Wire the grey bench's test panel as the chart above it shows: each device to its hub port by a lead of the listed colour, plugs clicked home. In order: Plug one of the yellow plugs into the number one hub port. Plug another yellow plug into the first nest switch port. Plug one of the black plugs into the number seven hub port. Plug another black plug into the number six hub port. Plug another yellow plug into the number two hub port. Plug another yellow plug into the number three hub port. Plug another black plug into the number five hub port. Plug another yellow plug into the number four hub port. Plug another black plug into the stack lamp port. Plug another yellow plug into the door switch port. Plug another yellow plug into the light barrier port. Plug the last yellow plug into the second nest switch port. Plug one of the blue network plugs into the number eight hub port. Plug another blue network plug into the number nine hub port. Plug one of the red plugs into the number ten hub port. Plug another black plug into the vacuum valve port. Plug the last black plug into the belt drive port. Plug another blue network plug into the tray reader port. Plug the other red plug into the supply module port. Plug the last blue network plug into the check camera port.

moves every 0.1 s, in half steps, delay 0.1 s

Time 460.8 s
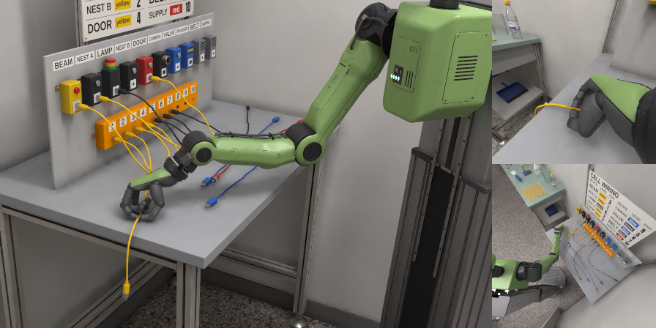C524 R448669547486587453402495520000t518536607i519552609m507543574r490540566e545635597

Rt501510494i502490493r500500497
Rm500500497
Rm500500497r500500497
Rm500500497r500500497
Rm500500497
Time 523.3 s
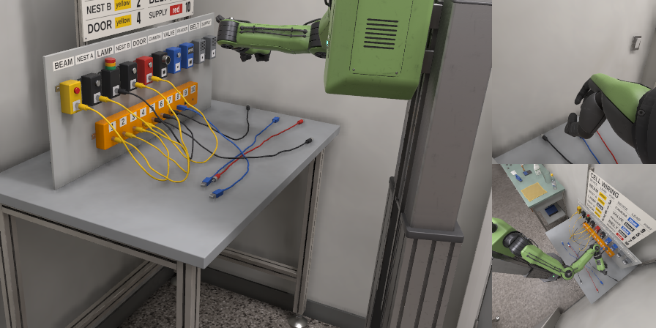C524 R515611721497573568592476530012t518528606i517566607m506544574r490540566e561580654

R500528500e500528500
R500536500e500536500
R500546500e500544500
R498554499e501550498
R498560499e501552498
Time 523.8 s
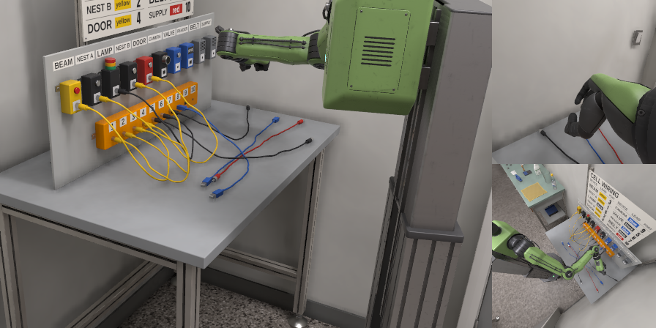C524 R515623721497573568592476530012t518528606i517566607m506544574r490540566e561590654

R500554500e501550498
R500550500e500548500
R498546499e500546500
R498550499e500548500
R498548499e500548500
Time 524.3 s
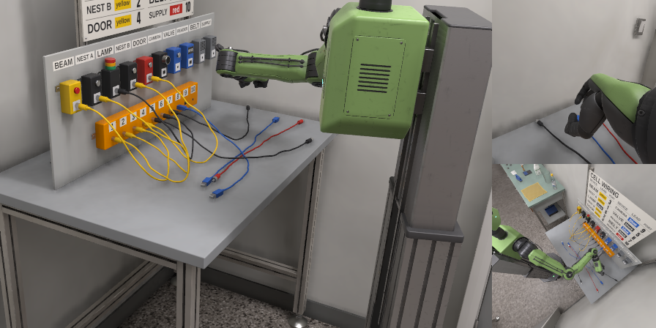C524 R515635721496573568592477530012t518528606i517566607m506544574r490540566e561603654

R498548499e500546500
R498546499e500546500
R498548499e500548500
R498548499e500548500
R498548499e500548500
